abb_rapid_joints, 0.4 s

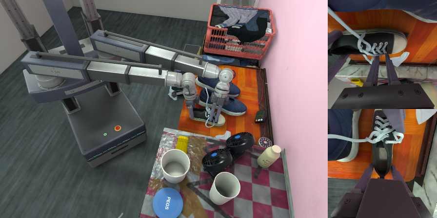R joints -48 176 154 -1 -78 5, 569 413 32, 14 15 -98, 69 -72 -1, 51. L joints 35 137 131 27 -88 -75, 668 468 53, 29 -35 -89, 65 75 -8, 17. Torso joints 356. Camera 1034 -57 912, -52 31 -80, 53 85 -1
T_ROB_R: MoveAbsJ [-48.5,176.2,154.2,-0.6,-78.1,4.8], vmax, fine, tool0;
T_ROB_R: g_MoveTo 50.7;
T_ROB_L: MoveAbsJ [34.7,136.6,130.7,27.0,-87.6,-74.9], vmax, fine, tool0;
T_ROB_L: g_MoveTo 17.0;
Set_torso [356.5];

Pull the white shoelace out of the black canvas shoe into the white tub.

T_ROB_R: MoveAbsJ [-48.6,176.1,154.1,-0.9,-78.1,5.1], vmax, fine, tool0;
T_ROB_R: g_MoveTo 41.3;
T_ROB_L: MoveAbsJ [34.8,136.6,130.7,27.0,-87.7,-75.0], vmax, fine, tool0;
T_ROB_L: g_MoveTo 0.0;
